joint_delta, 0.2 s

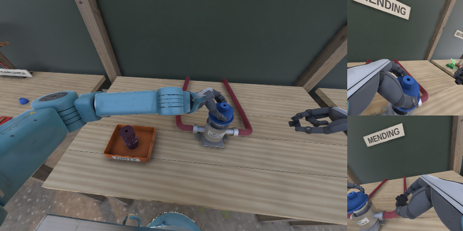R joints 116 103 -119 115 125 -27 17, 445 -359 196, 18 80 -57, 98 -22 0, 17, tips 15 24 125, 15 67 126, 7 45 64. L joints 78 20 -83 109 30 -48 115, 483 -130 189, -7 -80 -60, -100 9 0, 65, tips 15 -9 124, 21 -88 125, 4 -89 126. Torso joints 290. Base. Camera 152 9 522, 65 7 -76, 11 -99 0

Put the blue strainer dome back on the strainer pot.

R500500500500500500500485t500509498i501491498m500500500 L490500498500484502501485t501479498i499512500m502509500 B500500500
